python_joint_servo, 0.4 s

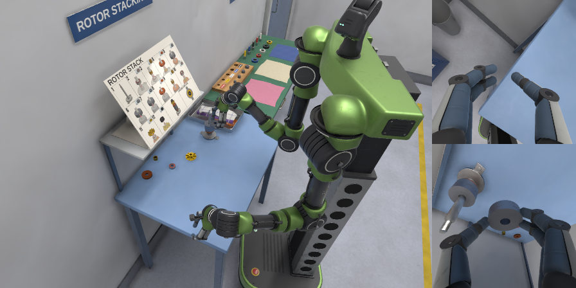R joints 17 -7 136 -15 -88 -132, 449 -325 177, 29 18 -94, -47 88 3, 48, tips 0 -32 145, 12 34 146, -12 33 146. L joints 23 -13 125 50 -90 82, 464 262 107, 47 0 -88, 23 -97 12, 24, tips 0 21 146, 12 -20 147, -12 -20 146. Torso joints 638. Base. Camera 351 830 1153, 6 -71 -70, -99 -10 2
right.servo_j([0.297, -0.123, 2.372, -0.257, -1.543, -2.310])
right.gripper.move(0.048)
right.move_thumb(0.000, -0.032, 0.145)
right.move_index(0.012, 0.034, 0.146)
right.move_middle(-0.012, 0.033, 0.146)
left.servo_j([0.394, -0.230, 2.175, 0.873, -1.574, 1.439])
left.gripper.move(0.024)
left.move_thumb(0.000, 0.021, 0.146)
left.move_index(0.012, -0.020, 0.147)
left.move_middle(-0.012, -0.020, 0.146)
torso.move(0.638)
base.move(0.000, 0.000, 0.000)

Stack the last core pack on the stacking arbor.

right.servo_j([0.459, 0.007, 2.373, -0.171, -1.649, -2.436])
right.gripper.move(0.034)
right.move_thumb(0.000, -0.007, 0.137)
right.move_index(0.012, 0.012, 0.141)
right.move_middle(-0.012, 0.012, 0.141)
left.move_middle(-0.012, -0.019, 0.146)
